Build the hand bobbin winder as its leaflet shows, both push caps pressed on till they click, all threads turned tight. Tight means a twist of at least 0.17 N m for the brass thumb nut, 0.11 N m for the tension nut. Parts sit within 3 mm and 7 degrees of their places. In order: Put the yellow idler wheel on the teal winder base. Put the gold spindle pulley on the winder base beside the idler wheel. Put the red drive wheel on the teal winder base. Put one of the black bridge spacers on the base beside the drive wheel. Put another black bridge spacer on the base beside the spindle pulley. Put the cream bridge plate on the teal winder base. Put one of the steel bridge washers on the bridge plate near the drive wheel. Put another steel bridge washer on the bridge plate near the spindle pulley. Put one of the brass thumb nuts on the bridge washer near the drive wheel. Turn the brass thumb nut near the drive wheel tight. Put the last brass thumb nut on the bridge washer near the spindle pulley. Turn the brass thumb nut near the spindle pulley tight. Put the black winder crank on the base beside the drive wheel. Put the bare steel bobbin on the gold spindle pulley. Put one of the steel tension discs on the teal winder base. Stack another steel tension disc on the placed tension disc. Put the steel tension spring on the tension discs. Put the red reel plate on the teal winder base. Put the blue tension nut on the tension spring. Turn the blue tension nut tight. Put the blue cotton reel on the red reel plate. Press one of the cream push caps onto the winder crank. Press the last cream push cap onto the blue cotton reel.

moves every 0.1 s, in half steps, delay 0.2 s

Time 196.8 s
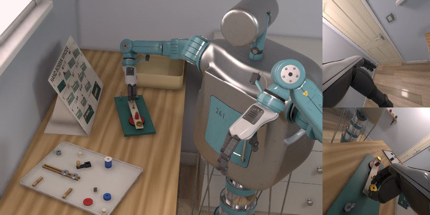C533 R477779696499600499505499400017t514530624i524562625m506561626e529712686 L553670461500600500576500565096t515512623i521394624m504394625e623667452

R500514500501500502500
hold
hold
R500502500t503519494i498491497m500490496
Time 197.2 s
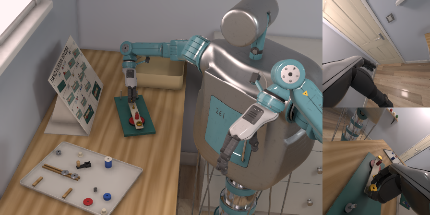C533 R477781696499600499505499400017t514530624i524562625m506561626e528713685 L553670461500600500576500565096t515512623i521394624m504394625e623667452

hold
Rt503521493m500490495
R500502500499526498500i499490497
R500502500501574497500t503520493i499491497
R500502500501610497500t503518494i499492497m500491496e609522494
R503502501500622500500t503517495i498493498m500492497
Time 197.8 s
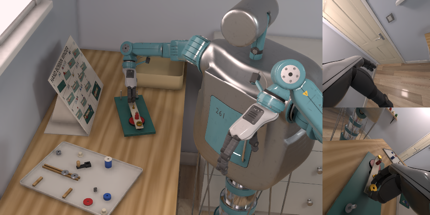C533 R477782696499600500492499400017t514530624i524562625m506561625e534715685 L553670461500600500576500565096t515512623i521394624m504394625e623667452

R503500501500622500500t503516496
R503500501498620501500t503515496i498494498m499493497
R502502499499612503500e587534451
R502502499499600503500t503514496
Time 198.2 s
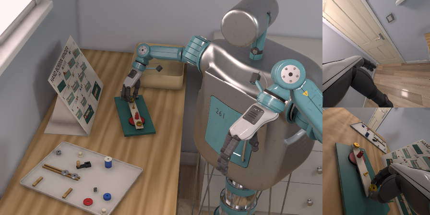C533 R477782696501600501426501433017t514530624i524562625m507561625e553718682 L553670461500600500576500565096t515512623i521394624m504394625e623667452

R500500500498594501500
R500500500498594501500e528546448
R499502498501602502500t502513496
R499502498501614502500
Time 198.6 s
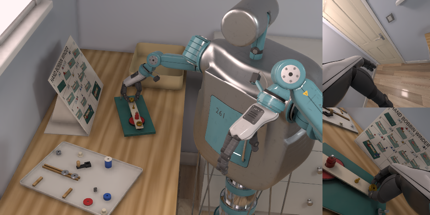C533 R477782696501600500400501501017t515530624i524562625m506561625e567723673 L553670461500600500576500565096t515512623i521394624m504394625e623667452

R500500500500622500500
R500500500500626500500
R500502500502626499500
R500500500502626499500
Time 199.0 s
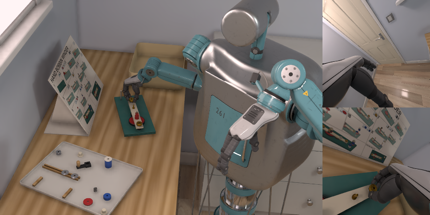C533 R477782696500600499438501579017t514529624i523562625m506561625e559745652 L553670461500600500576500565096t515512623i521394624m504394625e623667452

R500500500502626499500t501507498i500497499m500497499
R500500500502626499500t500501500i500501500m500500501
R499500498501572497500t500499500m500501500
R499500498501478497500t501499500i500502500m500502500
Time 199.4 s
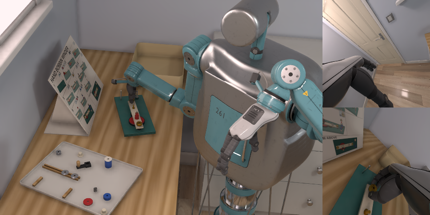C533 R477782696499600500513501599018t514529624i524562625m506561625e539752642 L553670461500600500576500565096t515512623i521394624m504394625e623667452

R500502500500408500500t501498500i500502500m500502499
R503500501500382500500t500497500i500503500m500502500
R501498502501378502500t500496500i500504500m500504500
R500498500501378502500t500498500i500503500m500504500
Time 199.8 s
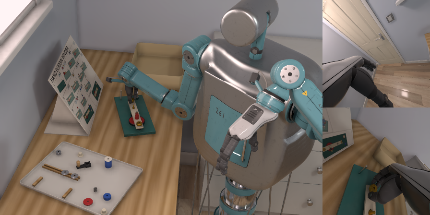C533 R477782696501600500502500600023t515527624i524564625m506564625e545751643 L553670461500600500576500565096t515512623i521394624m504394625e623667452

R500498500498378501500m500504500
R500498500498378501500i500501501
R501498502499384503500t501500500m501501500
R501498502497394504500i500501500
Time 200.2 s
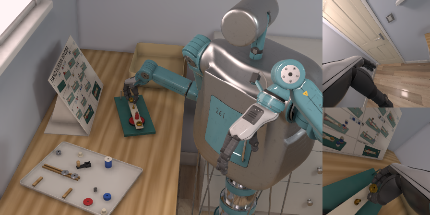C533 R477782695502600501424501565029t514524624i524568625m506568625e565738659 L553670461500600500576500565096t515512623i521394624m504394625e623667452

R499498503497404502500e497420580
R500498504498410501500
R499498503498408501500
R498498501498400501500
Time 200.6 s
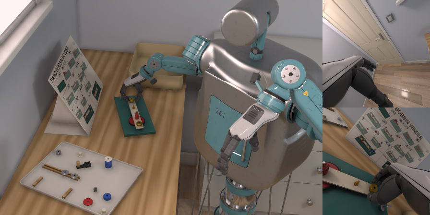C533 R478782696501600500400501495030t515524624i524569625m507569625e566722675 L553670461500600500576500565096t515512623i521394624m504394625e623667452

R497500502498390501500
R498500501500384500500
R497500499500380500500t500505500i500496500m500495500
R497498499500378500500
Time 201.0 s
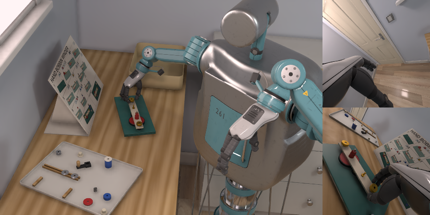C533 R478782696500600500430500429030t515524624i524569625m507569625e549717683 L553670461500600500576500565096t515512623i521394624m504394625e623667452

R497498499500378500500t500505500m500495500
R498500501502378499500t500504500i500496500m500495500
R500500500501430497500t500499500i500496500
R500500500501524497500i500496500m499500500
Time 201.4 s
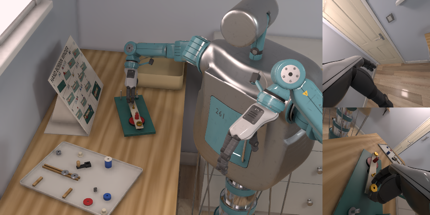C533 R477782696499600499510499400022t515528624i524565625m507564625e524712685 L553670461500600500576500565096t515512623i521394624m504394625e623667452

R503500501502594499500t500504499i500499500m500499499
R504500503502618499500t501511497i499498499m500497498
R501500502500622500500t501515496i499496498m500493497e620528490
R501500502500622500500t501513497i499495498m499492497
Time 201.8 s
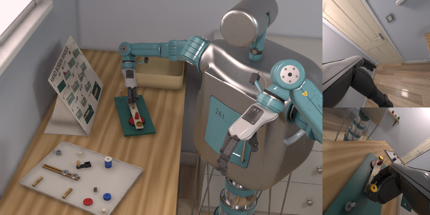C533 R477782696500600500498500400021t515527624i524563625m506563626e530714685 L553670461500600500576500565096t515512623i521394624m504394625e622667452

R501498502500620500500m499492497
R500498500499616503500t501511497
R500498500499606503500m500491497e581532452
R500498500501596502500
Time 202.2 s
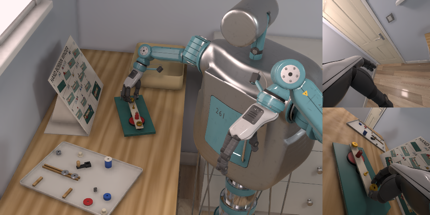C533 R477782696501600500422501437018t515531624i524563625m506564625e554719681 L553670461500600500576500565096t515512623i521394624m504394625e623667452

R498498501501592502500
R499498498501594502500
R499500498501600502500e501576424
R498500501500612500500
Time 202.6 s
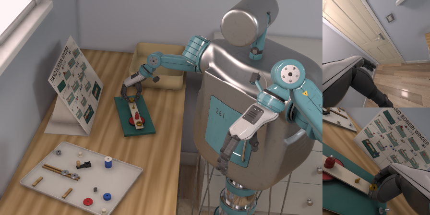C533 R477782696501600500400501504018t516531624i524563625m506563625e568725672 L553670461500600500576500565096t515512623i521394624m504394625e623667452

R498498501500620500500
R498498501500622500500
R500500500500622500500
R500498500502622499500
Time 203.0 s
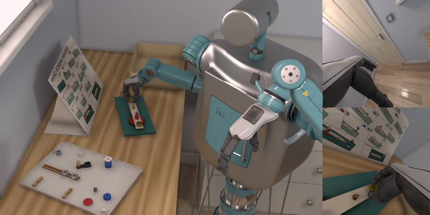C533 R477782696500600500432501574018t515530624i524563625m506563625e563742655 L553670461500600500576500565096t515512623i521394624m504394625e623667452

R498498501501622497500
R498498501501622497500
R498498501501596497500e382496465
R500498500501550497500
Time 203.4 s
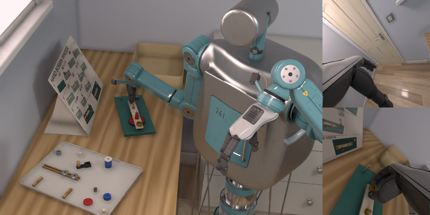C533 R477782696499600499525501597018t515529624i524562625m506562625e532752639 L553670461500600500576500565096t515512623i521394624m504394625e623667452

R500498500
hold
hold
R500498500500450500500t501510498i499497500m500495498
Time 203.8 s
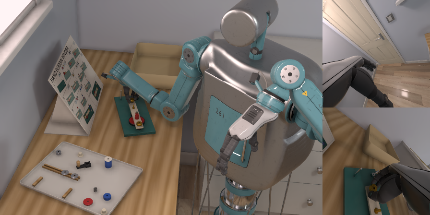C533 R477782696500600500555500584018t515529624i524562625m506562625e523751636 L553670461500600500576500565096t515512623i521394624m504394625e623667452

R500498500500402500500t500503499i500499499m500498499
R500496500500380500500t500499500i500501500m500501500
R500498500500378500500t499499500e629484547
R500498500498376501500t499498500i500502500m500502500
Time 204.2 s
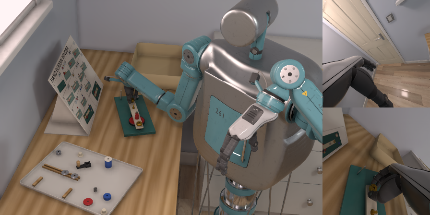C533 R477782696501600500514500599019t516529624i524563625m506562625e540753639 L553670461500600500576500565096t515512623i521394624m504394625e623667452

R502500499498376501500t499498500i500503500m500503500
R502500499499378503500t500496500i500504500m500504500
R502500499499380503500t500497500m500505500
R500498500497388502500t500499500
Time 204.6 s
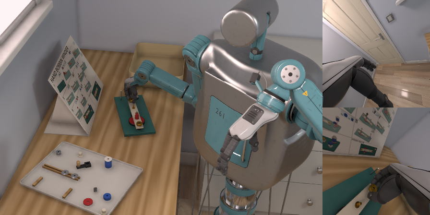C533 R477782696501600501432500573024t515526624i524565625m506565626e563743654 L553670461500600500576500565096t515512623i521394624m504394625e623667452

R501498502497398502500i500501501e510414588
R499498503498406501500i500501501
R499500503498410501500e465458552
R501500502498404501500i500501500
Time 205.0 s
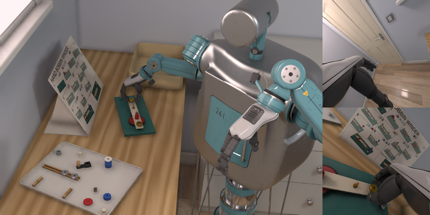C533 R477782696501600501400501504030t515524624i524568625m506569626e567725672 L553669461500600500576500565096t515512623i521394624m504394625e623667452

R498500501498396501500
R498500501498386501500
R497500499500380500500t500503500i500496500m500497500
R497500499500380500500t500505500i500494500m500494500
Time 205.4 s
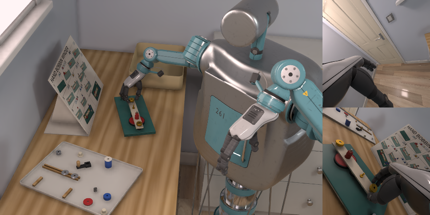C533 R477782696500600500422500437030t515525624i524569626m506569626e552720681 L553670461500600500576500565096t515512623i521394624m504394625e623667452

R498500501500380500500t500505500i500494500
R500500500502378499500t500505500i500494500m500494500
R500498500501394497500t500502499i500498499m500499499
R501498502501476497500t500507498i499496498m500498498
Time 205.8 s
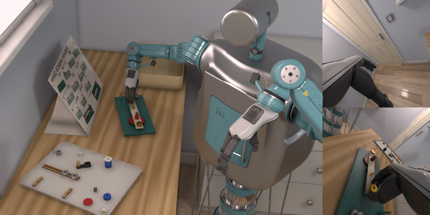C533 R477782696499600499488499401022t515528625i524564626m506565626e533715685 L553670461500600500576500565096t515512623i521394624m504394625e623667452

R501500502501564497500t500512497i499495498m500496498
R503500501502610499500t500512496i499493498m500495498
R501500502502620499500t502512496e619526495
R500500500500622500500t503512497i499493498m500494498
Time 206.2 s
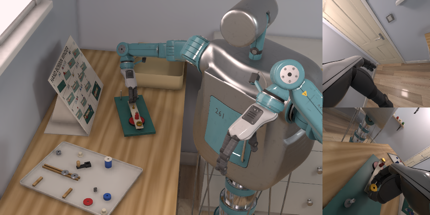C533 R477782696500600500498500400018t514530624i524563625m506563625e533715684 L553670461500600500576500565096t515512623i521394624m504394625e623667452

R502498499500622500500
R502498499498618501500
R502498499499612503500
R500498500501602502500
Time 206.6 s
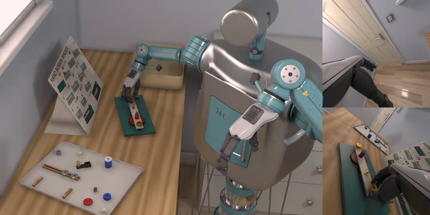C533 R477782696501600500422501437018t514530624i524563625m507563625e557721679 L553670461500600500576500565096t515512623i521394624m504394625e623667452

R500498500501592502500e550526458
R499498498501590502500
R499498498501596502500e512568431
R499498498500606500500
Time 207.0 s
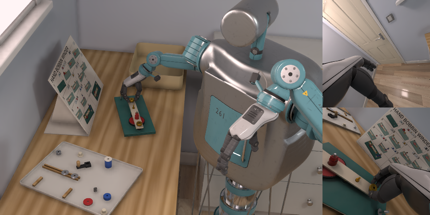C533 R477782696501600500400501504018t515530624i525563625m507563625e568726671 L553669461500600500576500565096t515512623i521394624m504394625e623666452

R499498498500616500500
R497498499500622500500
R497498499502622499500
R497498499502622499500
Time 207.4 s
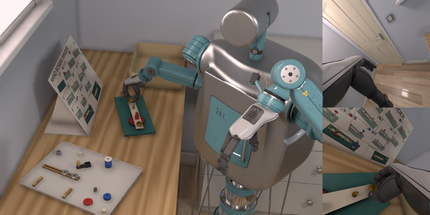C533 R477782696500600499424501566018t515530624i525563625m507563625e565740658 L553670461500600500576500565096t515512623i521394624m504394625e623667452

R497498499502622499500t503510498i499495499m499496499
R498498501502622499500t501503500i500498500m500499500
R497498499501606497500t500499500i500501500m500501500
R497498499501524497500i500502500m501502500
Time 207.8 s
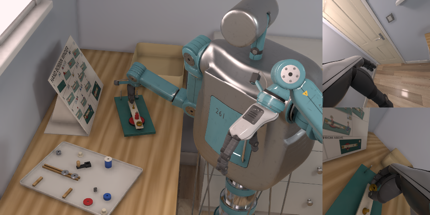C533 R477782696499600499503501600018t515530624i524562625m507563625e542752642 L553670461500600500576500565096t515512623i521394624m504394625e623667452

R498500501501434497500t500499500i500503500m500502500
R502500499500388500500t500498500i500503500m500502500
R502500499500378500500t500496500i500504500m500504500
R500500500500376500500
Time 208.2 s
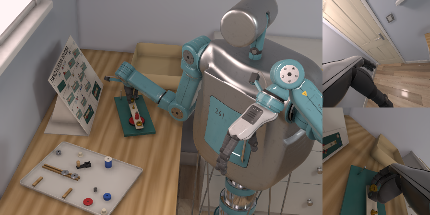C533 R477782696500600500513500599023t515527625i525565625m507565625e541752641 L553670461500600500576500565096t515512623i521394624m504394625e623667452

R500500500500376500500i500503500
R499500498498378501500
R500498500498380501500i499501500
R500498500498388501500
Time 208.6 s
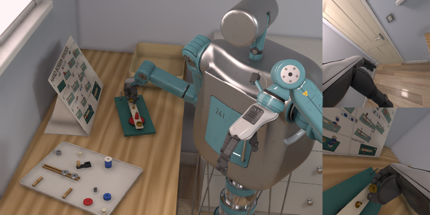C533 R477782696501600501432500573030t515524625i525568625m507569625e563742655 L553670461500600500576500565096t515512623i521394624m504394625e623667452

R501500502498396501500
R499500503497404502500e484432569
R499500503498410501500
R498500501498404501500
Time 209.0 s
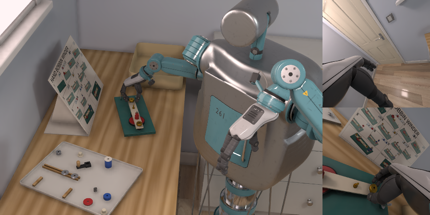C533 R477782696501600501401501512030t515524625i524569625m507569625e568727670 L553670461500600500576500565096t515512623i521394624m504394625e623667452

R498500501498396501500
R498498501498386501500
R497500499500380500500t500504500i500497500m500497500
R497500499500378500500t500507500i500495500m500495500
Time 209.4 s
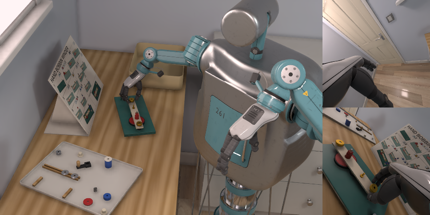C533 R477782696500600500422500437030t515524625i524569625m507569625e552718682 L553670461500600500576500565096t515512623i521394624m504394625e623667452

R498500501500378500500i500495500
R498498501502378499500t500506500i500495500m500495500
R500498500502394499500t500502499i500499500m500499500
R500500500501476497500t500506498i500498499m499498499
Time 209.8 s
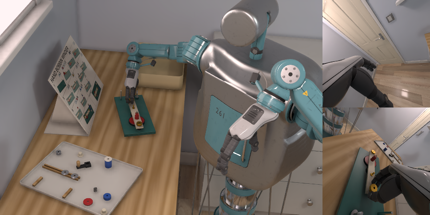C533 R477782696499600499499499400021t515529625i524565626m507565625e527713685 L553670461500600500576500565096t515512623i521394624m504394625e623667452

R500500500501566497500t500511496i499495498m499496498
R503500501501612497500t501514496i499494498m499495498
R503498501499620498500e619528495
R502498499500622500500m500495498
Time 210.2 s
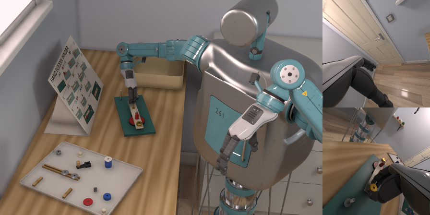C533 R477782696500600500498500400018t514530624i524564625m506563625e533715684 L553670461500600500576500565096t515512623i521394624m504394625e623667452

R502498499500622500500i499494499
R502498499500618500500
R502498499501612502500
R501498497499602503500
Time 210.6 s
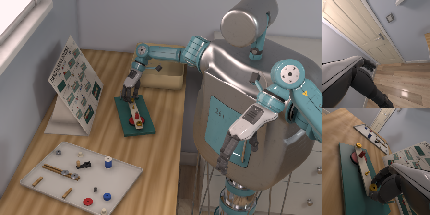C533 R477782696501600500429501429018t513531624i524564625m506563625e551719682 L553670461500600500576500565096t515512623i521394624m504394625e622667452

R499498498499594503500
R499498498501592502500e534540451
R498498497501596502500
R498498497501606502500e485592412
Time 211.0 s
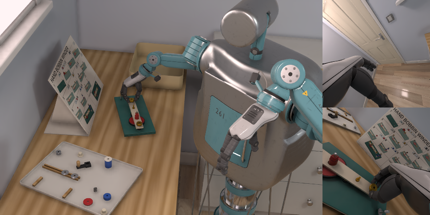C533 R477782696501600500400501496018t514531624i524564626m506563625e567722675 L553670461500600500576500565096t515512623i521394624m504394625e622667452

R497498499500616500500
R497498499500622500500t504512497i499493498
R497498499502624499500
R497498499502624499500
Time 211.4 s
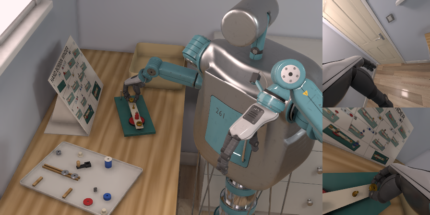C533 R477782696500600499424501565018t514531624i524564626m506563625e565739658 L553670461500600500576500565096t515512623i521394624m504394625e623667452

R497496499502624499500
R496496500503624498500e367516460
R497496502503614498500
R498496501502574499500e411496476
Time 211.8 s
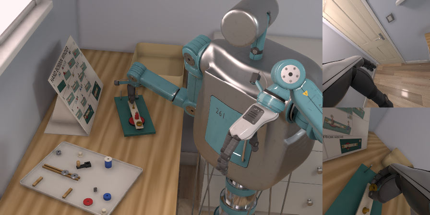C533 R477782696500600499503501600018t514530624i524563625m506562625e543751643 L553670461500600500576500565096t515512623i521394624m504394625e623667452

R498496501502530499500
hold
hold
hold
